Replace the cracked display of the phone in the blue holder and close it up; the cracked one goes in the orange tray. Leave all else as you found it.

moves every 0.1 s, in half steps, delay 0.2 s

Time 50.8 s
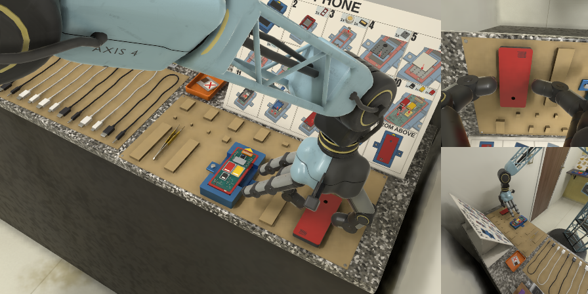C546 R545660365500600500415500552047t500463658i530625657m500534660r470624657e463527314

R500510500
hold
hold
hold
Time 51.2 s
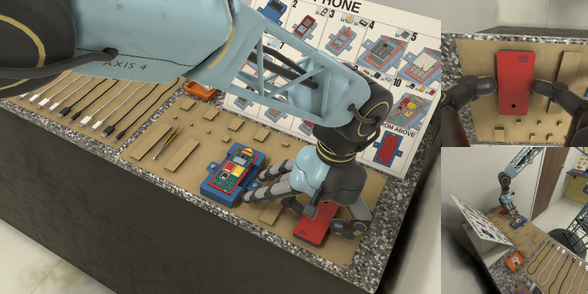C546 R545663365501600500415500552047t500463658i530625657m500534660r470624657e463528314

Rt500503500m500497500
Rt500504500m500495500
Rt500504500m500495500
Rt500503500m500495500
Rm500498499
Rt500503499i500497503m500497499r500496504
Ri500495505r500494505
Ri500494505r500493506
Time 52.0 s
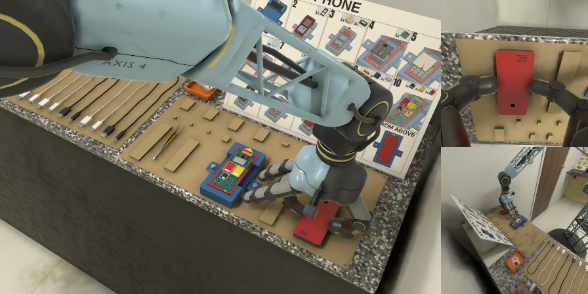C546 R545663365501600500415500552041t500466658i530625657m500530660r470624657e463528314

Ri500495504r500493506
Rr500493505
Rr500496503
Ri500502498r500499500
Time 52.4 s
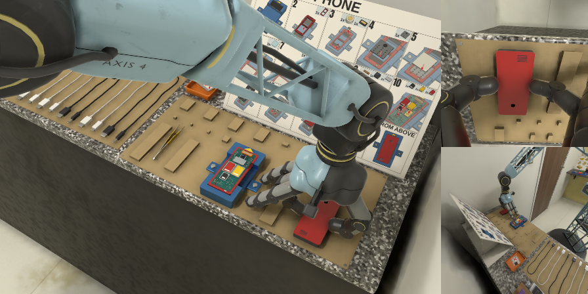C546 R545663365501600500415500552041t500466658i530615665m500531660r470616665e463528314

Rr500498501
R500496500
R500494500
R500486500
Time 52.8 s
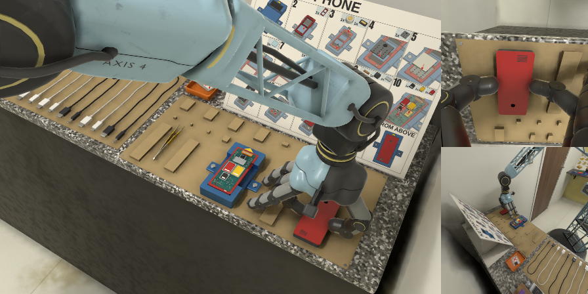C546 R545663365500600500415500552041t500466658i530612668m500531660r470612667e463528314

R500478500
R500472500
R500470500
R500476500
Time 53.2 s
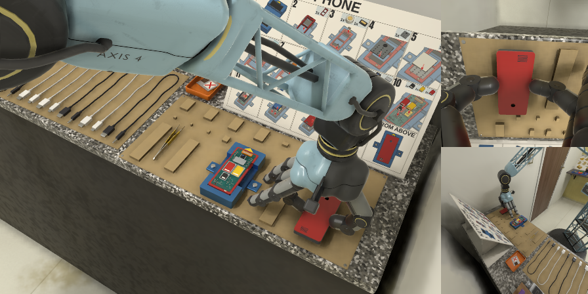C546 R545659365501600500415500552041t500466658i530611668m500531660r470611667e463527314

R500486500
hold
hold
hold
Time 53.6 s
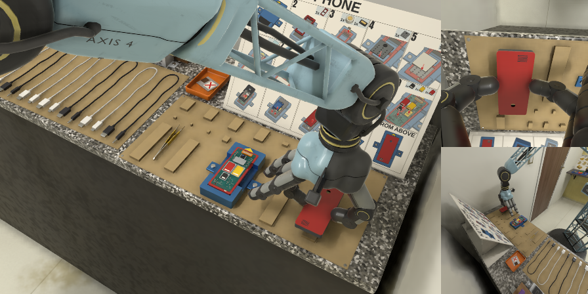C546 R545655365501600500415500552041t500466658i530611668m500531660r470611667e461524313

R485492507
R469486520
R450484534
R433488544
R424492550501500503500
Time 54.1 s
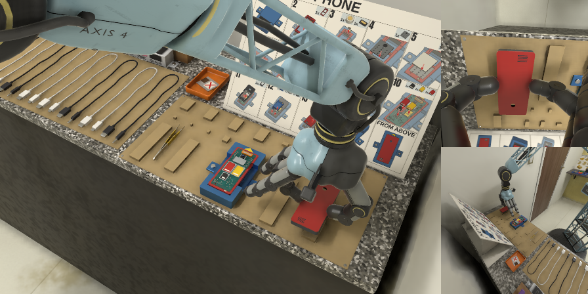C546 R540654367501600500415500552041t500466658i530611668m500531660r470611667e459520315

R420496552
R419500554
R419500554
R422500550501498503500
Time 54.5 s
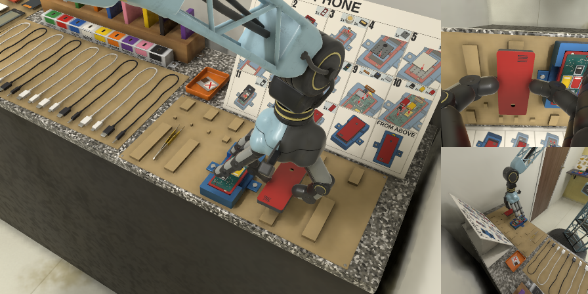C546 R524653378500600501415500552041t500466658i530611668m500531660r470611667e453512321

R431502544
R451512532
R473518518502500501500
R490514508
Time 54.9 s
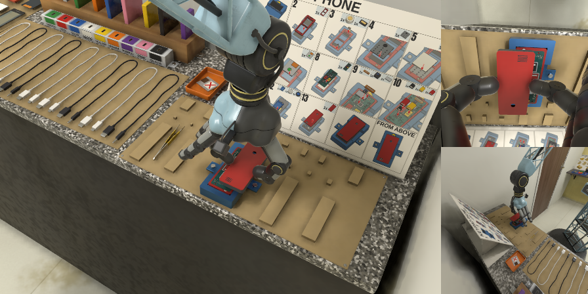C546 R509653388499600501414499551041t500466658i530611668m500531660r470611667e449507326

hold
hold
hold
hold
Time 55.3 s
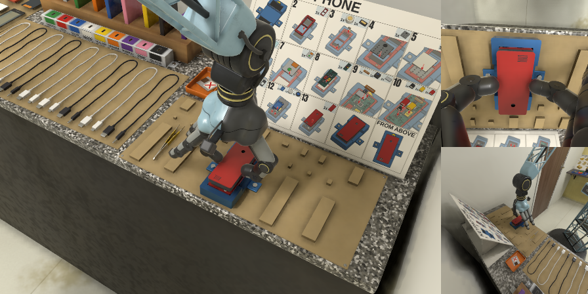C546 R506655390499600501414498552041t500466658i530611668m500531660r470611667e449508327

R500506500498500499500t500504498m500496498
R500512500497502498500t500506498i500503498m500493497r500495503
R499514502i500501500m500492497r500492505
R500510500t500506498i500499501m500491497r500492505
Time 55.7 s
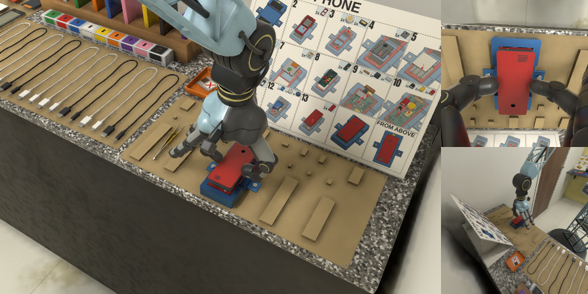C546 R507656390499600501414499552041t500467658i530611668m500531660r470611667e449508328

R500508500i500497502r500492505
R500510500i500496503r500492504
hold
hold
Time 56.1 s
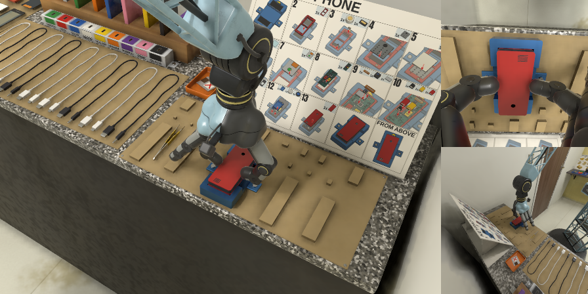C546 R506658390500600500415500552041t500466658i530610669m500531660r470602673e449509329

R500504500t500505498m500493498r500498501
R500502500t500502500i500501499m500498500r500501500
Rt500499500m500501500r500502499
hold
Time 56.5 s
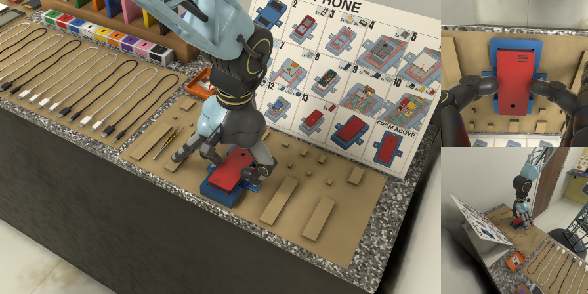C546 R507658390500600500415500552041t500466658i530608671m500531660r470597675e449509329

Rt500498500
R498500499t500498500m500502500
Rt500497500m500503500
hold
R500498500t500497502i500510493m500503502r500512493
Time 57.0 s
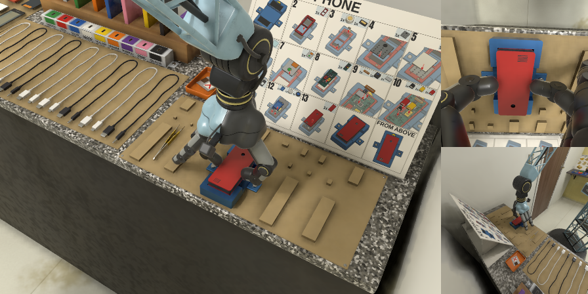C546 R506658390500600500415500552044t500465658i530605672m500532660r470599674e449509329

R503490499t500494507i500509494m500505507r500516490
R501476498t500493511i500516488m500508513r500516490
R499454494t500491514i500511492m500508514r500513491
R494434491t500492512i500506495m500508511r500510493
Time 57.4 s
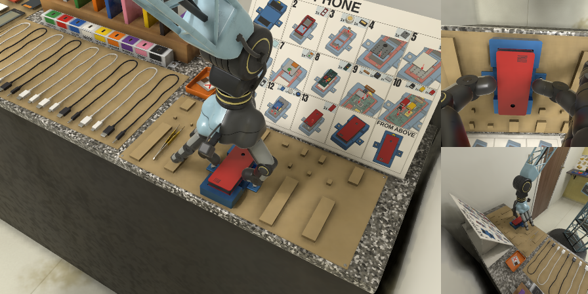C546 R507657390500600500415500552054t500460662i530611669m500538664r470611667e449508328

R488418482t500494507i500505495m500506506r500508494
R484414474i500506495
R484430474500498500500m500501501
R488452482t500501499r500501499
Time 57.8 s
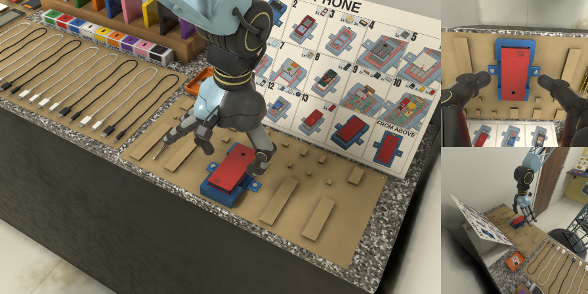C546 R505642387500600500415500552075t500450676i530620661m500548678r470624658e441497323

R494478491t500500499
hold
Rr500502498
hold
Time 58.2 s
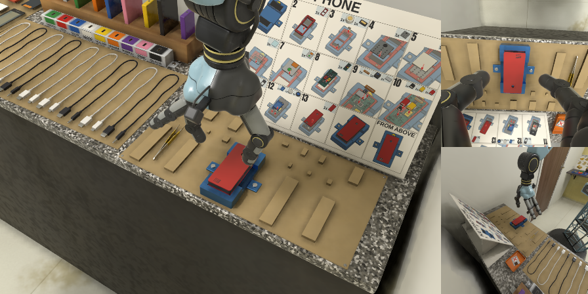C546 R503634384501600500414500551076t500450676i530625657m500549678r470623659e437493320

R499498502
hold
hold
hold
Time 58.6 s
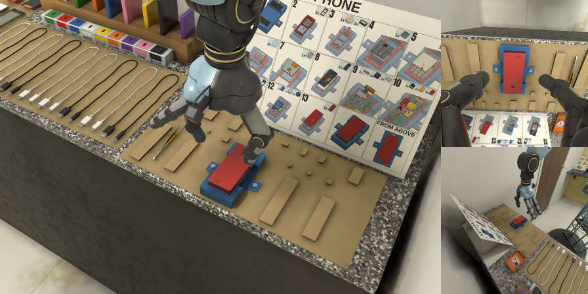C546 R503633384500600500414500552076t500449676i530624657m500549678r470623659e437493320

hold
hold
hold
hold
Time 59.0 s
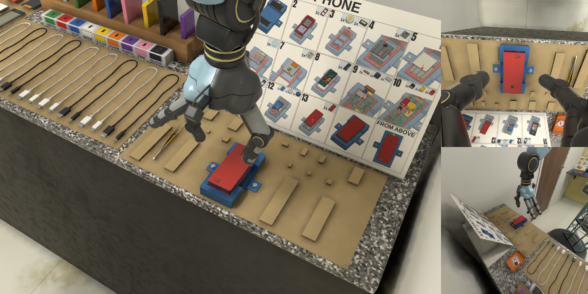C546 R503633384500600500414500552076t500449676i530625657m500549678r470623659e437493320

hold
hold
hold
hold
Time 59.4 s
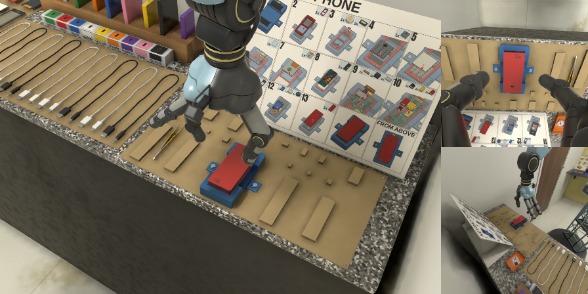C546 R503633384500600500414500552076t500449676i530625657m500549678r470623659e437493320

done
